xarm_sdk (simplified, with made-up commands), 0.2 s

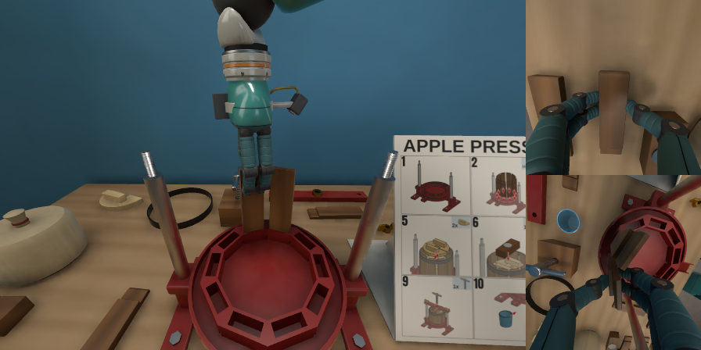R 462 18 192, -5 -1 -100, -95 -29 5, 7, tips 0 -12 144, 12 12 146, -12 12 146. L 277 506 16, 0 0 -100, 100 -1 0, 32, tips 0 24 145, 12 -25 146, -12 -25 146. Base. Head 0 28. Camera 199 0 345, 88 0 -47, 0 -100 0
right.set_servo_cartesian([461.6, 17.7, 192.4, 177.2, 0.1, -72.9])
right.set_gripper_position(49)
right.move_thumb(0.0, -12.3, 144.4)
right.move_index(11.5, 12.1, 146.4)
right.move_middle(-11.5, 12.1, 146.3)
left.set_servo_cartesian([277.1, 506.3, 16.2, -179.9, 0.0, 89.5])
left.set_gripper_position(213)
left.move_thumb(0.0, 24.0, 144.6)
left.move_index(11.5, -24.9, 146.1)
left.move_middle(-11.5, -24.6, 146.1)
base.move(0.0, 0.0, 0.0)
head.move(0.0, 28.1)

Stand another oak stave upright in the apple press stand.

right.set_servo_cartesian([460.8, 17.7, 190.4, 177.2, 0.1, -72.9])
right.set_gripper_position(0)
right.move_thumb(0.0, 13.2, 130.3)
right.move_index(11.5, -9.9, 135.5)
right.move_middle(-11.5, -9.4, 135.8)
left.set_servo_cartesian([277.8, 506.2, 15.8, -180.0, 0.0, 89.4])
left.set_gripper_position(111)
left.move_thumb(0.0, -7.3, 130.3)
left.move_index(11.5, 1.1, 137.2)
left.move_middle(-11.5, 0.4, 137.2)
base.move(-0.1, 0.0, 0.0)
